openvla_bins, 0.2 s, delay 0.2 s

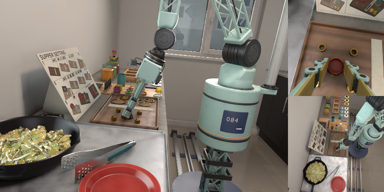R -68 61 976, -45 85 27, 6 -28 96, 46. Base. Camera 385, 9 -96 -28

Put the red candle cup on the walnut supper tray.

128 128 128 128 128 128 81 128 128 128
